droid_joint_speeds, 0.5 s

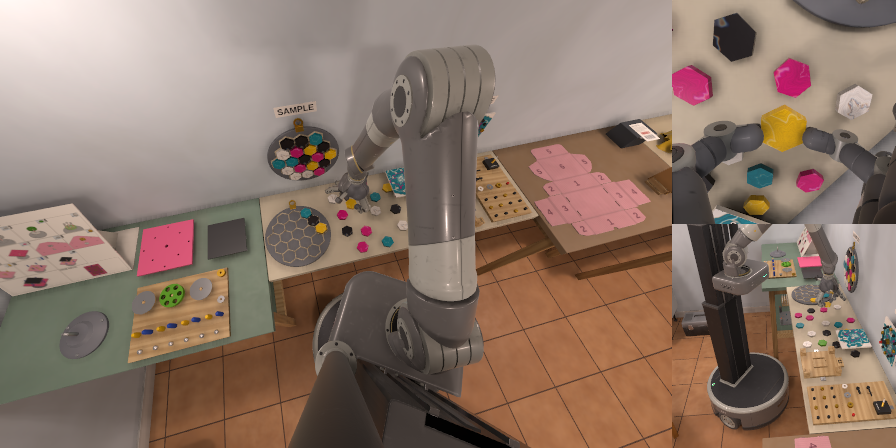R joints -30 40 3 114 -8 28 -38, 478 271 73, 2 4 -100, 43 90 4, 36, tips 0 -31 158, 30 111 168, 0 28 160, -30 111 168. Torso joints 830. Base. Head 19 64. Camera -2 176 878, 41 14 -90, 32 -95 0

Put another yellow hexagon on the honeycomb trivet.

[-0.58, 0.06, -0.11, -0.05, 0.12, -0.02, 0.43, 0.86, 0.000, 0.000, 0.000, 0.000, 0.000, 0.000, 0.000, 0.000, 0.000, 0.000, 0.000, 0.000, 0.002, 0.000, 0.000, 0.000, 0.00, 0.00]
